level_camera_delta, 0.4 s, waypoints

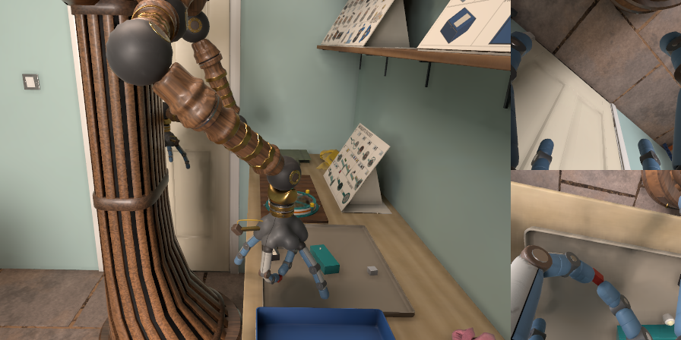R 72 572 863, 0 100 0, 56 0 83, 13, tips 0 -16 163, 127 0 171, 0 17 163, -127 0 171. L -441 610 1896, 0 100 0, -1 0 -100, 195, tips 0 110 179, 110 0 179, 0 -110 179, -110 0 179. Base. Camera 611, 1 31 95, 100 -2 0

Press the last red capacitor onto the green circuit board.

R500474510500501500487t500503498i503500498m500497498r496500498 L500500500 B500500500
